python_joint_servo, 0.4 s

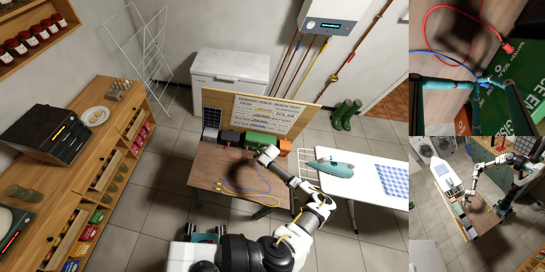R joints 51 54 -78 87 45 -52 56, 680 -404 847, 43 -8 -90, 88 -16 44, 5, tips 0 -13 167, 7 2 199, -6 2 199. Torso joints 487. Base. Camera 48 -6 2001, 56 4 -83, 6 -100 -1
arm.servo_j([0.895, 0.938, -1.358, 1.512, 0.782, -0.916, 0.979])
arm.gripper.move(0.005)
arm.move_thumb(0.000, -0.013, 0.167)
arm.move_index(0.007, 0.002, 0.199)
arm.move_middle(-0.006, 0.002, 0.199)
torso.move(0.487)
base.move(0.000, 0.000, 0.000)

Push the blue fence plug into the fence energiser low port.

arm.servo_j([0.896, 0.950, -1.370, 1.533, 0.776, -0.915, 0.995])
arm.gripper.move(0.017)
arm.move_index(0.000, 0.005, 0.193)
arm.move_middle(0.002, 0.004, 0.193)
